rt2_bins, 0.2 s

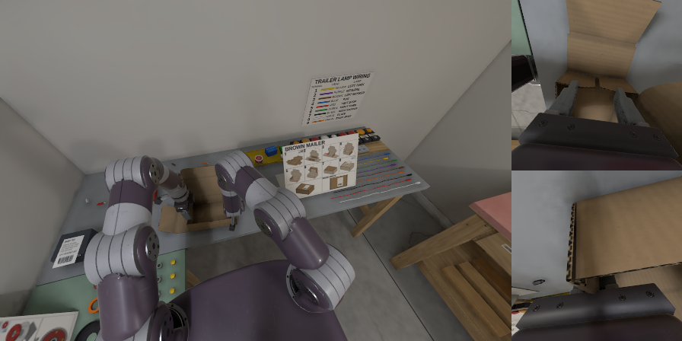R 496 -58 23, 52 -7 -85, 15 99 2, 14. L 507 154 80, 2 0 -100, 99 -16 2, 66. Base. Camera 10 -24 849, 63 -19 -75, -29 -96 0

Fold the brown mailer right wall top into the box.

0 128 126 129 115 131 128 187 128 128 128 128 128 128 71 128 128 128
